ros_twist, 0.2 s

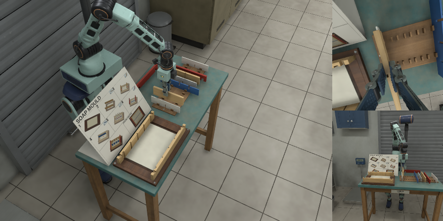R 429 151 134, -1 0 -100, -15 99 0, 11. Base. Camera 1171 -824 1395, -40 52 -76, 80 60 -1

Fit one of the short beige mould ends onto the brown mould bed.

twist: {linear: {x: 0.115, y: -0.200, z: 0.052}, angular: {x: 0.06, y: -0.02, z: -0.01}}
gripper: {position: 0.000}
cmd_vel: {linear: {x: 0.000, y: 0.000}, angular: {z: 0.00}}
